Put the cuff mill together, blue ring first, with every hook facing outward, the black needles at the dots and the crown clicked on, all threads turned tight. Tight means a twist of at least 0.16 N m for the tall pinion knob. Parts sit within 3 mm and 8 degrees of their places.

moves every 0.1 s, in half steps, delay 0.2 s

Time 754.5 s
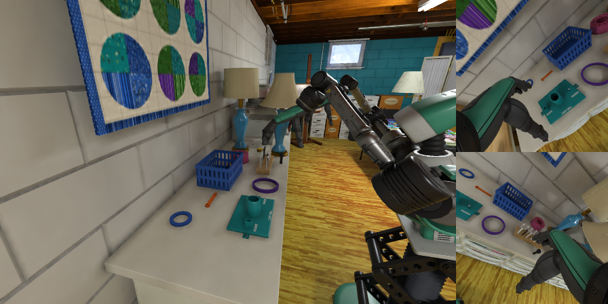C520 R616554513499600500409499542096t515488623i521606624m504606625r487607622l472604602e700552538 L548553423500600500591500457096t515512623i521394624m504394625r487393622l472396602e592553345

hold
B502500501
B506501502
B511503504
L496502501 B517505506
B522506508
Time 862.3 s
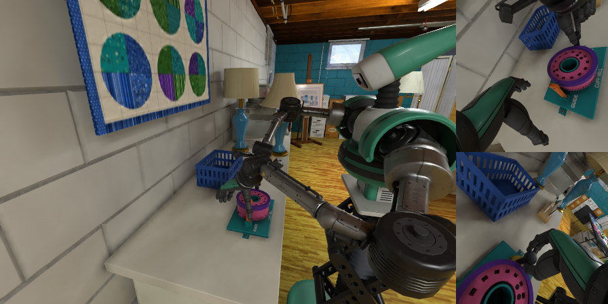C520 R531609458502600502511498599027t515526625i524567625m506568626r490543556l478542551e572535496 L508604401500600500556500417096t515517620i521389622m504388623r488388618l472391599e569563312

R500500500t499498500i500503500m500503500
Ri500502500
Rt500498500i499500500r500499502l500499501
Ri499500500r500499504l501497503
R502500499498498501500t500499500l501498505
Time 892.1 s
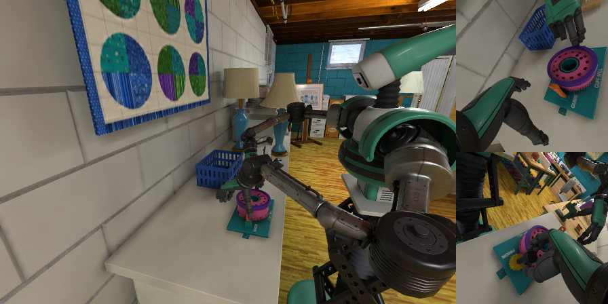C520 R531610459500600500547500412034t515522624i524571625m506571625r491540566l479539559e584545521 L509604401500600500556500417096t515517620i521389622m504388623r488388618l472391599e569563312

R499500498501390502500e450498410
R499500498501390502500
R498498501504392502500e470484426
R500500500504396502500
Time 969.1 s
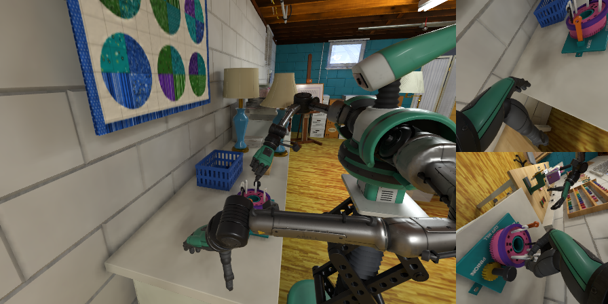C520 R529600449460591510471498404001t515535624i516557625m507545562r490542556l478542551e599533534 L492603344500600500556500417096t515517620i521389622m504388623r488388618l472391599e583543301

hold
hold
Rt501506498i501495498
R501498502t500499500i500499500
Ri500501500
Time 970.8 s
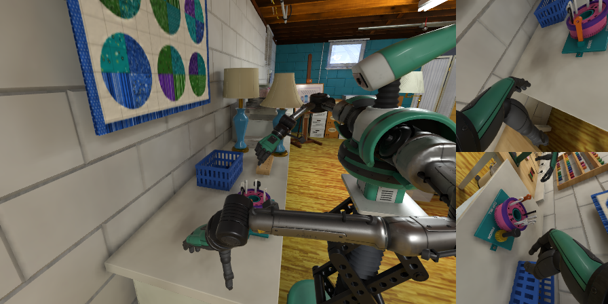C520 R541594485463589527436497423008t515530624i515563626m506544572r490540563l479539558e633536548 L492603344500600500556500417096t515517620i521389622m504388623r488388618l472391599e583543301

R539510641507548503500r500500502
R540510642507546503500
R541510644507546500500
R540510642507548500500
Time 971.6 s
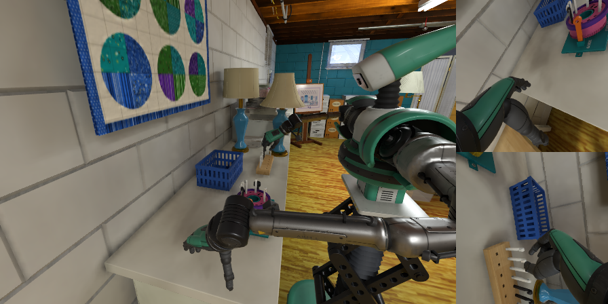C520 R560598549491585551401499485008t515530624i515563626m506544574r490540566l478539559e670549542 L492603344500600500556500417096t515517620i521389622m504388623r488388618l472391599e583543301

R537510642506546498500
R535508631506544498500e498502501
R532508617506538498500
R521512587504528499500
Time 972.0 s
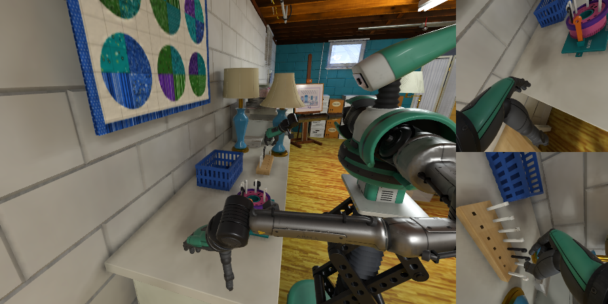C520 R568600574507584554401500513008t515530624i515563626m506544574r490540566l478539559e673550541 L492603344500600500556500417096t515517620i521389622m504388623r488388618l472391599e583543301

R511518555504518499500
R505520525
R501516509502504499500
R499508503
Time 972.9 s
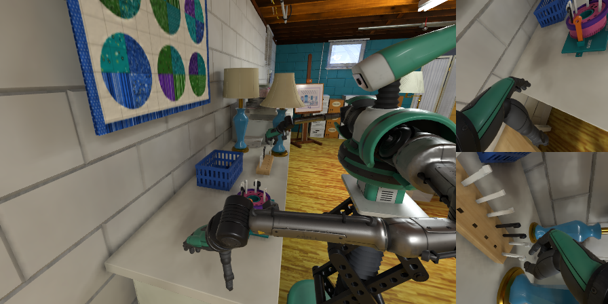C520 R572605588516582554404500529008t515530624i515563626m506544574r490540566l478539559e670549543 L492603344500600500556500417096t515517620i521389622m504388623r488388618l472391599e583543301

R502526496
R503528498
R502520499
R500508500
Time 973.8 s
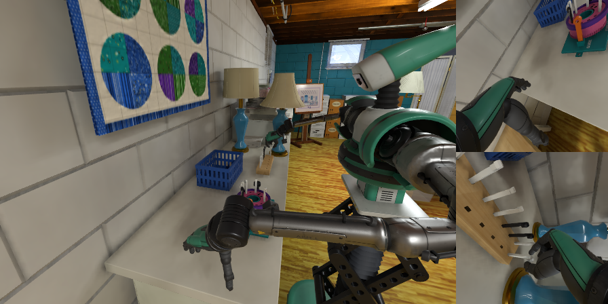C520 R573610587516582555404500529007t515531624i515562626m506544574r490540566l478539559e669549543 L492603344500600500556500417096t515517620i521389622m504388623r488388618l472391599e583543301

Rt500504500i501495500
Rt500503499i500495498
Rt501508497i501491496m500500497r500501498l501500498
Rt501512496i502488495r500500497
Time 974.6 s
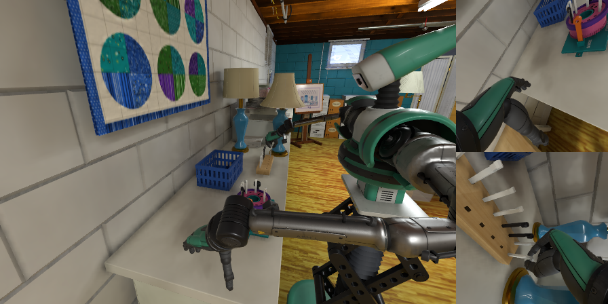C520 R573610587516582554404500529001t515534624i516556625m506544570r490540562l479540556e669549543 L492603344500600500556500417096t515517620i521389622m504388623r488388618l472391599e583543301

hold
R500490500i502488496m500500497r500501497l500500498
R500474500
R499458498m500500497r500501498l500501498
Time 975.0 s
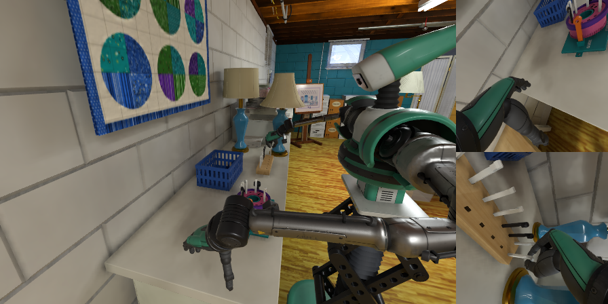C520 R573609587516582554404500529001t515535624i516557625m506544567r490540559l479540554e670549543 L492603344500600500556500417096t515517620i521389622m504388623r488388618l472391599e583543301

R499448496
R495452479500498500500m500501497r500501498e507510495
R490468454e502506499
R483482422500496500500r500501499l500501499e494502502
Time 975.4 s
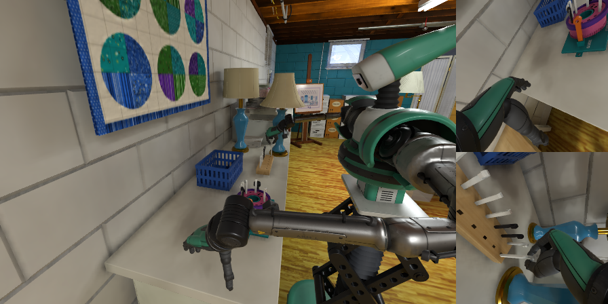C520 R572600585516582554404500528001t515535624i517557626m506544564r490541557l478541552e671549542 L492603344500600500556500417096t515517620i521389622m504388623r488388618l472391599e583543301

R477490392500496500500
R472492376500496500500
R471494370500494500500
R471492367500494500500
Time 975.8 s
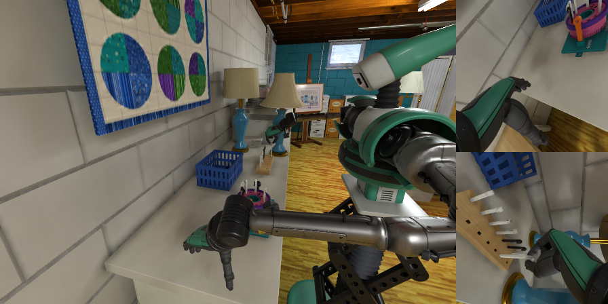C520 R568597565514582555403499525001t515535624i517557626m506545563r490542556l478542551e668548543 L492603344500600500556500417096t515517620i521389622m504388623r488388618l472391599e583543301

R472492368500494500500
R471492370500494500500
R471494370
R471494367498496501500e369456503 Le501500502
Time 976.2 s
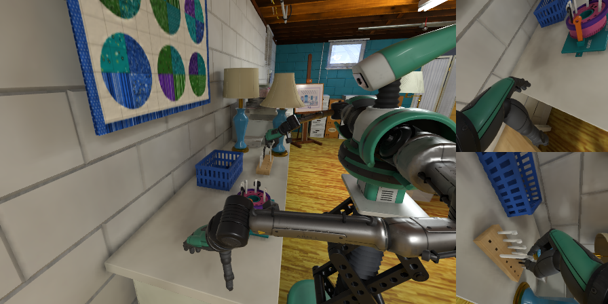C520 R561595537511582556402498521001t515535624i517557626m506545563r490542556l478542551e653543548 L492603344500600500556500417096t515517620i521389622m504388623r488388618l472391599e583543301

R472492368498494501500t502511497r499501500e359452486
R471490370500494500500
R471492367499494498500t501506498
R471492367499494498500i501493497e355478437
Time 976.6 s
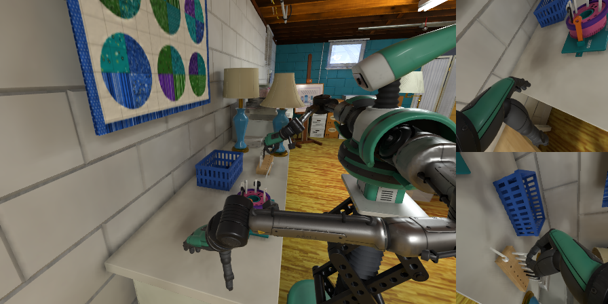C520 R555594510508582557402498517000t516540623i517551624m506545563r490543556l478542551e623534546 L492603344500600500556500417096t515517620i521389622m504388623r488388618l472391599e583543301

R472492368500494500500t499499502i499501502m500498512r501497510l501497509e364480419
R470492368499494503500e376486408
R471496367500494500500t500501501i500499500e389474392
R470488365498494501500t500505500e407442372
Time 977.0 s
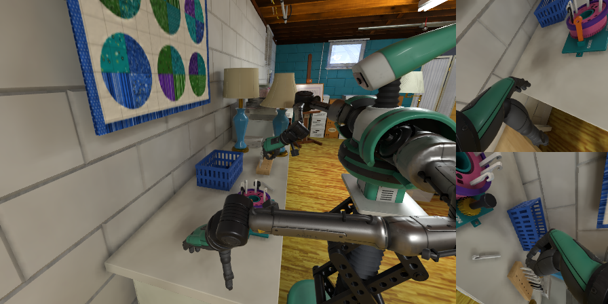C520 R548593482506582557401498514000t515538624i517552626m506543572r490540564l479539558e594530530 L492604344500600500556500417096t515517620i521389622m504388623r488388618l472391599e583544301

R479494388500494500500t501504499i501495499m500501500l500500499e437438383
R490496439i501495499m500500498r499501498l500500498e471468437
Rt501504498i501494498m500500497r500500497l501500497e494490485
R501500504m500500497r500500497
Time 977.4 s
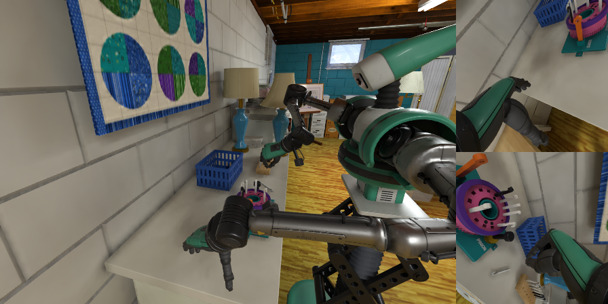C520 R543591460504582558401497510000t515540625i517551626m506544574r490540566l479539559e580520508 L492604343500600500556500417096t515517620i521389622m504388623r488388618l472391599e583543301

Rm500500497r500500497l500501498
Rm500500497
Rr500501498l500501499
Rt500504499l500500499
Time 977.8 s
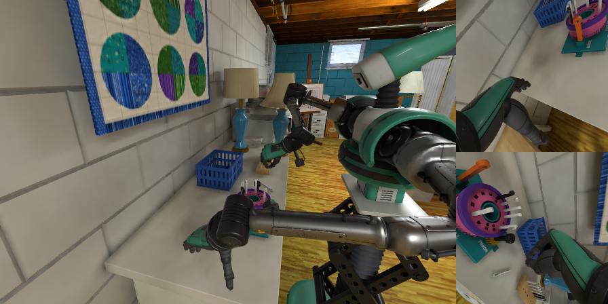C520 R543591460504582557401497510000t515540624i517551625m506543570r490540562l479540556e580520508 L492603344500600500556500417096t515517620i521389622m504388623r488388618l472391599e583543301

Rt500501499i499500500
Rt499489502i498516503m500500501
Rt500471503i498531503m500500503r500500502l500500501
Rt500459501i499548498m500500505l500500502
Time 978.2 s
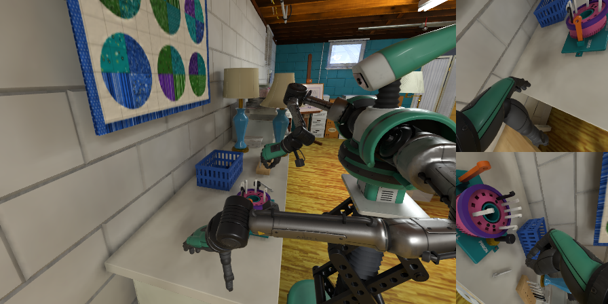C520 R543591460504582557401497510000t515537624i516555626m506543569r490541561l478540555e580520508 L492603344500600500556500417096t515517620i521389622m504388623r488388618l472391599e583543301

Rt501460497i499535497m500500502r499501503l501499503
Ri500523496m500500503r500500502l501499503
Rr500500502l500500502
Ri501504499
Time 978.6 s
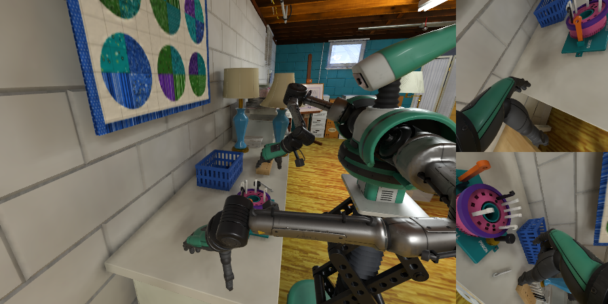C520 R543591460504582557401497510068t515490624i515603625m506543574r490541564l479539559e580520508 L492603344500600500556500417096t515517620i521389622m504388623r488388618l472391599e583543301

Rr500499501l500500501
R499502503t500506501i500497501r500499501
R503512515493494500500t500512501i500490501
R506528530486486500500t500514500i500489501
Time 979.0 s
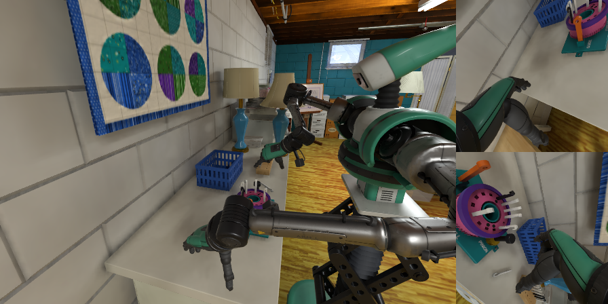C520 R543591460503582557400497510066t515492624i515603625m506543575r490540566l479539560e580520508 L492603344500600500556500417096t515517620i521389622m504388623r488388618l472391599e583543301

R510550556474476498500t500512496i500488497
R513568579464466498500t500511489i500488489e608532632
R516580591457460493500t500512484i500487483e648540641
R519586594454456490500t501509486i501489486e675554623
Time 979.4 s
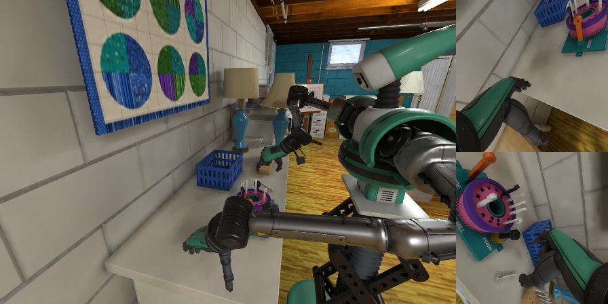C520 R544601470496590543400499494042t516508620i515586621m506543575r490540566l479539560e593525527 L492604344500600500556500417096t515517620i521389622m504388623r488388618l472391599e583543301

R518584590456458489500t501511492i501490493e671566589
R515582582459460487500t501510497i502490498e645570555
R506562569469468490500t501511500i501495500e597546528
R502544552478478493500i501495500e550530509
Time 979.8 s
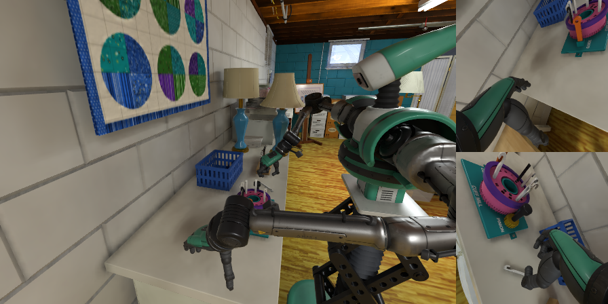C520 R548621489497600509408501461019t517523606i517570608m506543575r490540566l479539560e626537547 L492603344499600500556500417096t515517620i521389622m504388623r488388618l472391599e583543301

R500526532487488495500t500498500i500499500e522514504
R498514518493494497500i500497499m500500498r500500499l500500499e511510502
R498506508497496499500t500498499i500498500m500501500r500500501l501500500
Rt500503500r500500501
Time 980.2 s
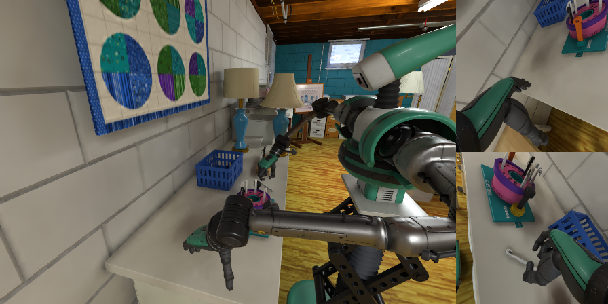C520 R549626495500600501411500453017t517523607i517567607m506543574r490540565l479539559e633542548 L492604344500600500556500417096t515517620i521389622m504388623r488388618l472391599e583543301

Rt500504500m500500501
Rt500501500i500499500
Rt500502499i501496499m500500498r500500498l500500499
Rt500502500i500499500m499500500r499500500l499500500
Rt500502499i500498499m499500500r500500499
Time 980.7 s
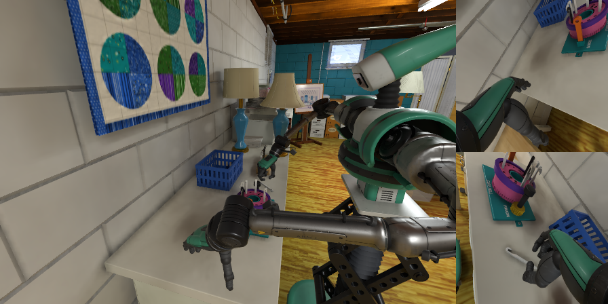C520 R549626495500600500412500453013t517527606i518566608m506544574r490540566l479539560e633542548 L492603344500600500556500417096t515517620i521389622m504388623r488388618l472391599e583543301

Rt500500501i499502501m500500501r500500501
Rl501500500
R503512498
R507528495e497516499
R508538494e494522499
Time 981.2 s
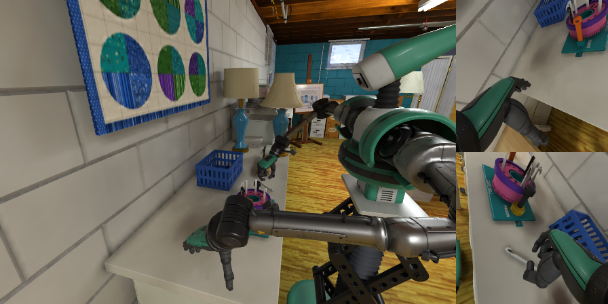C520 R549627495500600500412500453011t517528607i517565608m506544574r490540566l479539560e633542548 L492603344500600500556500417096t515517620i521389622m504388623r488388618l472391599e583543301

R505538494
R502530496
R502522499
R500516500
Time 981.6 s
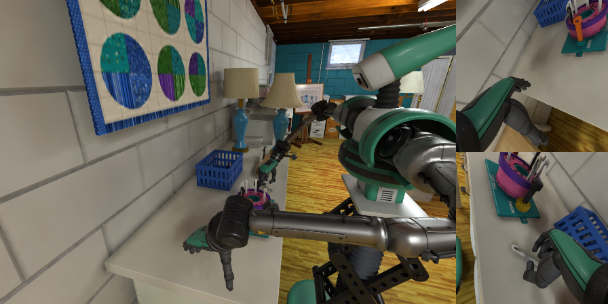C520 R550635494500600500412500453012t517528607i517566608m506544574r490540566l479539560e631546548 L492603344500600500556500417096t515517620i521389622m504388623r488388618l472391599e583543301

R500512500
hold
hold
Rt500502500i500498500
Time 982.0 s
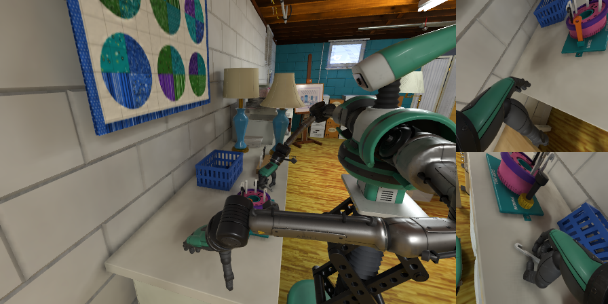C520 R550637494500600500412500453012t517528607i517566608m506544574r490540566l479539560e630547547 L492603344500600500556500417096t515517620i521389622m504388623r488388618l472391599e583543301

Rt500505500i500495500
hold
Ri501495500
Rt500502500i501495500
Ri501495500
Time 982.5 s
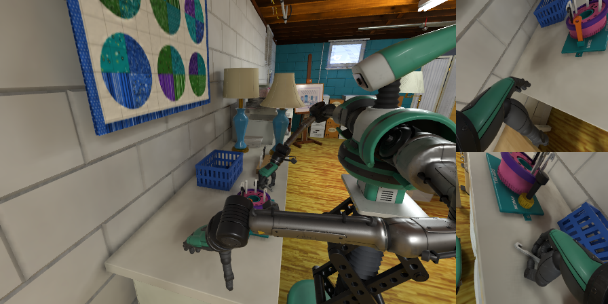C520 R550637494500600500412500453004t517533607i518560608m506544574r490540566l479539560e630547547 L492603344500600500556500417096t515517620i521389622m504388623r488388618l472391599e583543301

Rt500502500i500495500
Rt500503500i500495500
Rt500503500i500495500
Rt500501499i500498499
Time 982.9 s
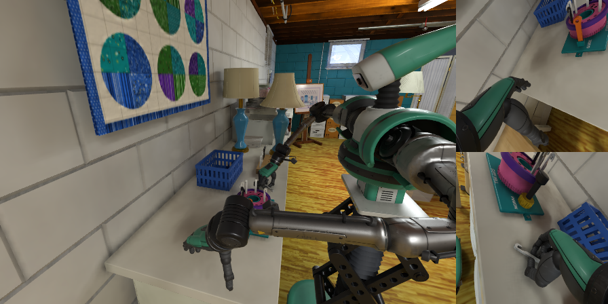C520 R550637494500600500412500453000t517535607i519554608m506544574r490540566l479539560e630547547 L492603344500600500556500417096t515517620i521389622m504388623r488388618l472391599e583543301

Rt501501498i501498498m500500499r500500499
Rt501503497i501496497m500500497r500500497l500500498
Rl501500497
Rt500504498i500496498m500500497r500500497
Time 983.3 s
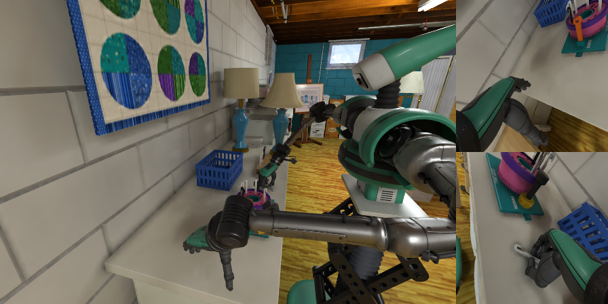C520 R550638494500600500412500453000t518536606i519553608m506544573r490540565l479539559e630547547 L492603344500600500556500417096t515517620i521389622m504388623r488388618l472391599e583543301

Rm500500497r500500497l501500497
Ri501496498m500500497r500500497
Rm500500497r500500497l500500498
Rm500500497r500500497l500500498
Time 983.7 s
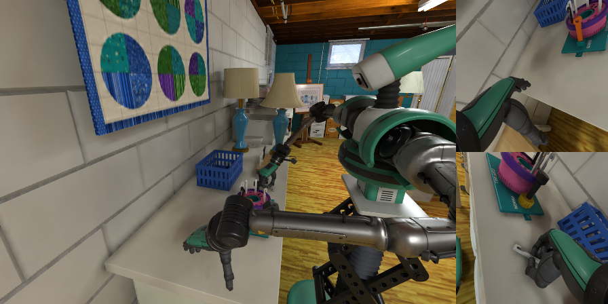C520 R550637494500600500412500453000t517536606i519553608m506544569r490540561l479539555e630547547 L492603344500600500556500417096t515517620i521389622m504388623r488388618l472391599e583543301

hold
R500494500m500500497r500501498l500501498
R500488500
R500480500
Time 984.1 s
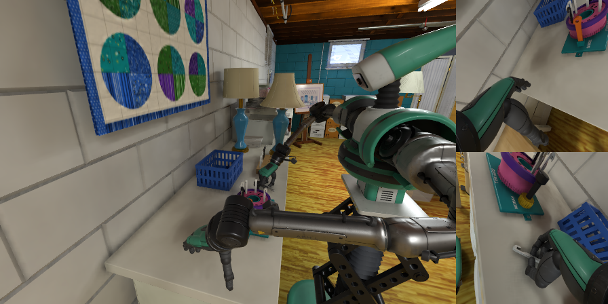C520 R550637494500600500412500453000t517536606i519553608m507544566r491540558l479539553e630547547 L492603344500600500556500417096t515517620i521389622m504388623r488388618l472391599e583543301

R500476500m500501498r499501499l500501499e516504501
R500472500e516502501
R500472500
R500474500t501504499r500501499l500501499
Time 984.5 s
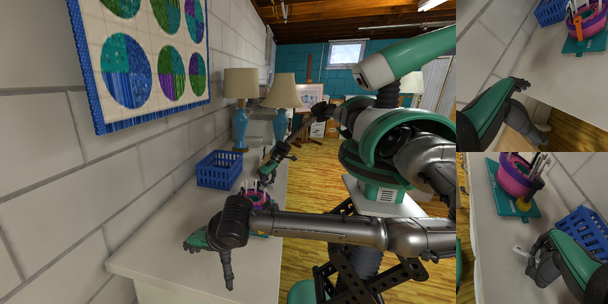C520 R550633494500600500412500453000t517536606i519553608m507545563r490541557l478541552e633546548 L492603344500600500556500417096t515517620i521389622m504388623r488388618l472391599e583543301

R500482500
hold
R500498500
hold
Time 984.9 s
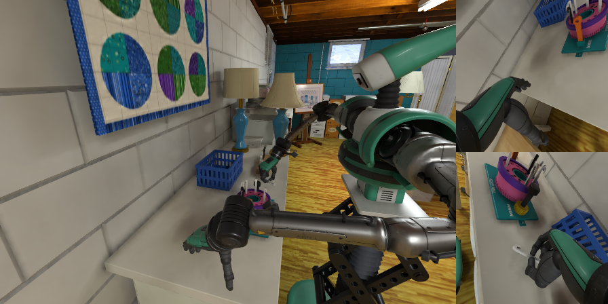C520 R550629494500600500412500453000t518536606i519553608m507545563r490542556l478542551e635545548 L492603344500600500556500417096t515517620i521389622m504388623r488388618l472391599e583543301

hold
R500500500499486498500
R501500502499470498500
R499500503500454500500
R498502501500444500500
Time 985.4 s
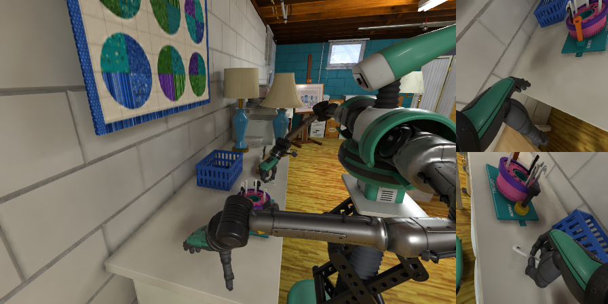C520 R550629494501600500417501444000t518536606i519553608m507545563r490542556l478542551e634545548 L492603344500600500556500417096t515517620i521389622m504388623r488388618l472391599e583543301

R498502501500434500500e472514495
R500502500498428501500
R499500498498426501500
R499500498498426501500
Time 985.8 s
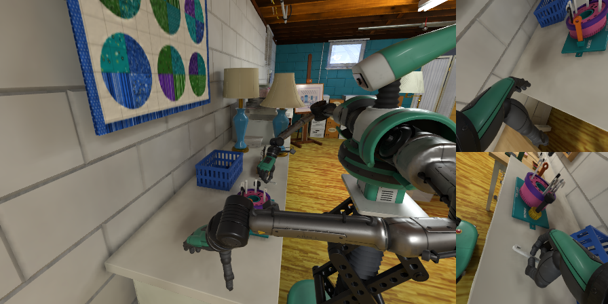C520 R550629494501600501444501417000t518536606i519553608m507545563r490542556l478542551e628547547 L492603344500600500556500417096t515517620i521389622m504388623r488388618l472391599e583543301

R500502500498426501500
R500504500500426500500e440508480
R500502500500426500500
R498502501500426500500
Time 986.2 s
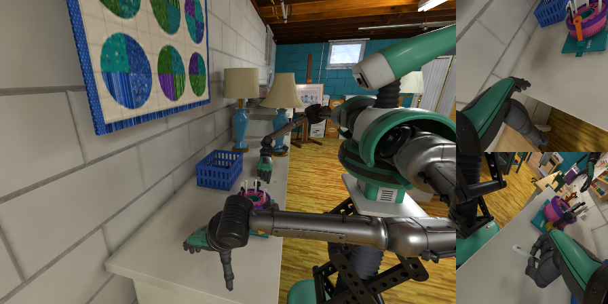C520 R550630494500600500494500400000t518536606i519553608m507545563r490542556l478542551e618550544 L492603344500600500556500417096t515517620i521389622m504388623r488388618l472391599e583543301

R498502501500426500500e441504470
R500502500500426500500
R500502500500426500500
R500502500500428500500e450500466
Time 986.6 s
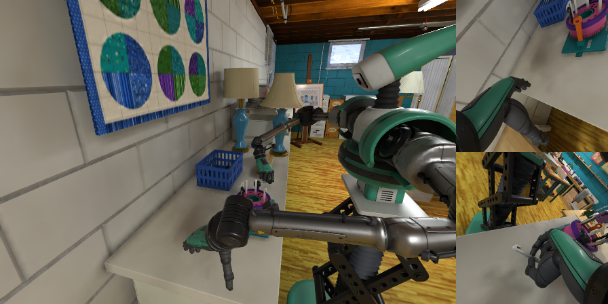C520 R550630494500600500547500412000t518536606i519553608m507545563r490542556l478542551e605551538 L492603344500600500556500417096t515517620i521389622m504388623r488388618l472391599e583543301

R501502502502428499500
R501502502502430499500
R500512500500442500500
R500524500500458500500
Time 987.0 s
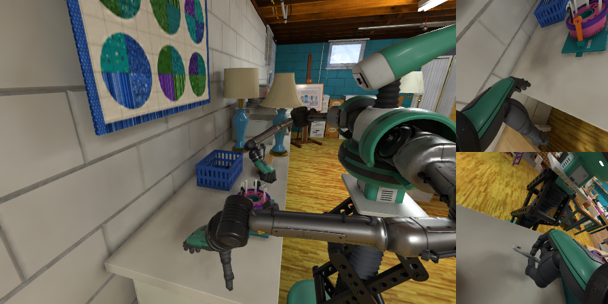C520 R550630494500600500585500447000t518536606i519553608m507545563r490542556l478542551e595551531 L492603344500600500556500417096t515517620i521389622m504388623r488388618l472391599e583543301

R500530500500476500500e483506483
R500528500500490500500
R500520500
R503516501
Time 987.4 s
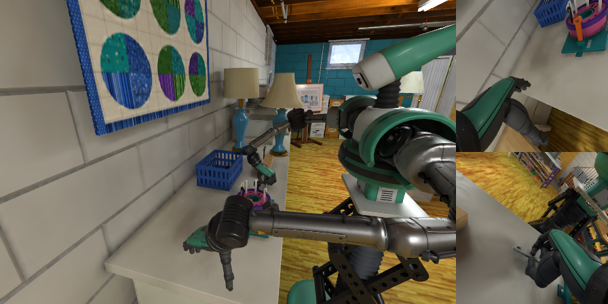C520 R550635494500600500596500472000t518536606i519553608m507545563r490542556l478542551e591553527 L492603344500600500556500417096t515517620i521389622m504388623r488388618l472391599e583543301

R500508500501500502500
R500506500
hold
hold
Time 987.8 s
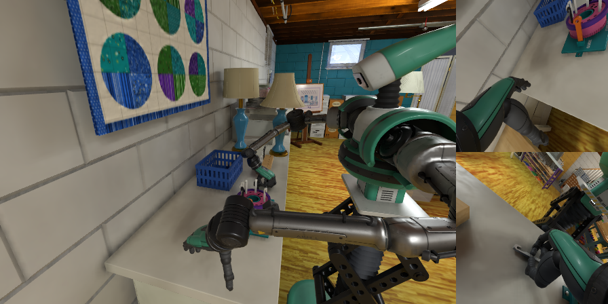C520 R550638494500600500596500473000t518536606i519553607m507545563r490542556l478542551e591554527 L492603344499600500556500417096t515517620i521389622m504388623r488388618l472391599e583543301

hold
R498504501t500502499i500497499r500501500
Rt500501500i500499500r500501500
Rt500499500i500501500r500499500
Rt500498500i500502500r500499500
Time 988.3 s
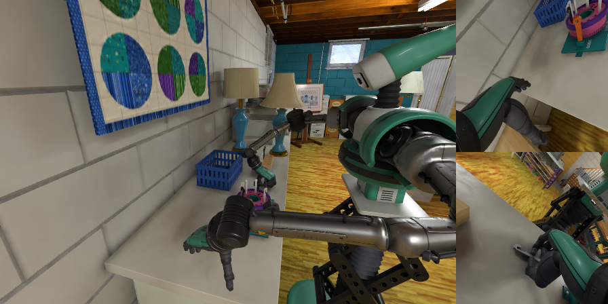C520 R550638494500600500596500473000t518535606i519553607m507545563r490543556l478542551e591554527 L492603344500600500556500417096t515517620i521389622m504388623r488388618l472391599e583543301

Rt500497500i500503500
R500498500t500497501
R500480500t500492502i499511501m500499503r500499502l500499502
R500462500500502500500t500491501i498512501m500499506r500499504l500499503
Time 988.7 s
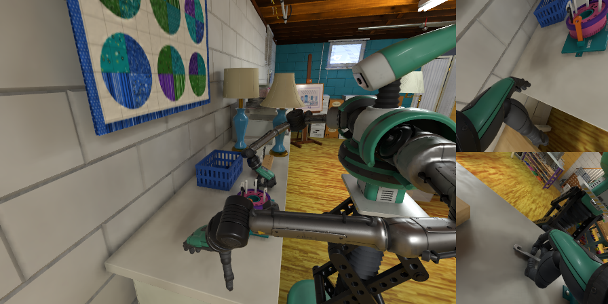C520 R550638494500600500596500473002t518533606i519555606m507545563r490542556l478542551e591554527 L492603344500600500556500417096t515517620i521389622m504388623r488388618l472391599e583543301

R501462502502512499500t500496500i499508501l501497504
R502476503503526498500t500501499i499502500m500500506r500500506l501499505
R502488506506544498500m500500506e520492518
R503494508507560495500r500500504l500500503e525494522
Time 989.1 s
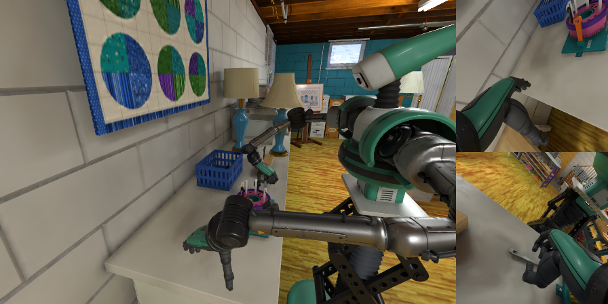C520 R550631495501600502593500464013t517527607i518566608m507544569r490540561l479539555e593551529 L492603344500600500556500417096t515517620i521389622m504388623r488388618l472391599e583543301

R501498509508570494500e529498524
R501498509507572493500r500500502l500500502e531500524
R502498511507572493500e538500527
R502496511506572491500e541498528
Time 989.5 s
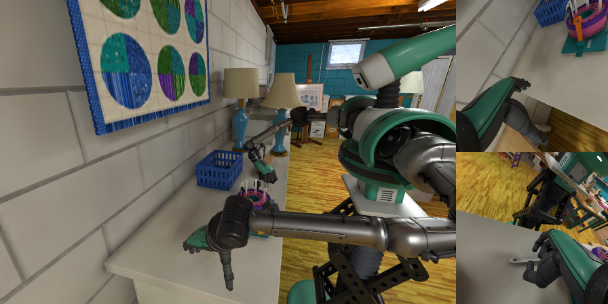C520 R550630497507600506562500421011t518528606i517566607m507544574r490541566l478539559e599551534 L492603344500600500556500417096t515517620i521389622m504388623r488388618l472391599e583543301

R502498511503572491500e543498526
R501498512503572491500e548496528
R501498512503574491500e550494526
R504500512500572490500e551496525
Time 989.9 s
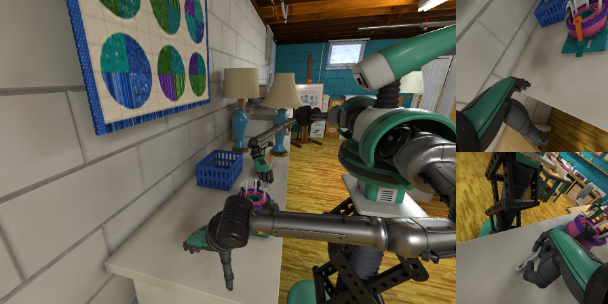C520 R551630499515599503520500402011t517528606i517566607m507544574r490541566l478539560e608550540 L492603344500600500556500417096t515517620i521389622m504388623r488388618l472391599e583543301

R502496513499572491500e556492525
R505498514498572489500
R504498512496572491500
R504498512496572491500
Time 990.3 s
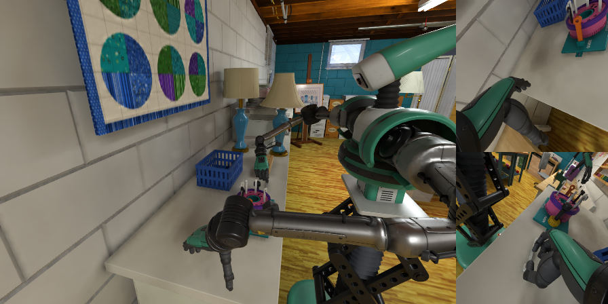C520 R552630501522597491461500408011t517528606i517566607m507544574r490541566l478539560e619549545 L492603344500600500556500417096t515517620i521389622m504388623r488388618l472391599e583543301

R505498514494572492500
R505498514493572493500
R506498513493574493500e562488508
R506498513491574494500e559486505
